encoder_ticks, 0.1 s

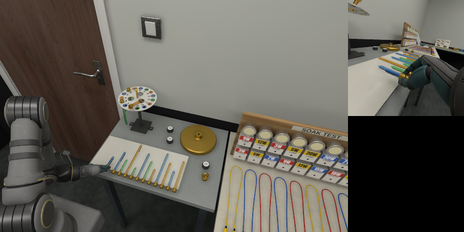R joints -24 49 15 136 84 -76 45, 374 26 38, 65 -16 -74, 8 -96 28, 2, tips 13 29 104, 13 54 105, 5 34 54. Torso joints 579. Base. Camera -36 -402 847, 69 21 -69, 30 -95 1
1774,2604,2214,3593,3007,1183,2562,2,13,29,104,13,54,105,5,34,54,579,0,0,2048

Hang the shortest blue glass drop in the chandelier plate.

1768,2532,2211,3618,3014,1163,2424,0,14,41,100,14,41,101,5,34,54,579,0,0,2048
